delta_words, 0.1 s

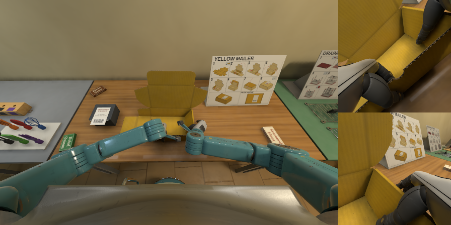R 132 566 310, -25 83 49, 88 -2 48, 53, tips 18 4 126, 21 92 128, 4 51 124. L -32 573 235, 1 97 -23, -1 -23 -97, 0, tips 15 -36 124, 21 -48 123, 5 -49 122. Base. Head 0 55. Camera 593, 0 82 58, 100 0 0

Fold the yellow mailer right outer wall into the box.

R right 4 down 3 away 1 tipaway 1 tipleft 2 close 34t499528498i500486501m501493496 L left 3 down 8 near 1 tipaway 2 tipleft 1t504470486i498514492m500505497 B500500500
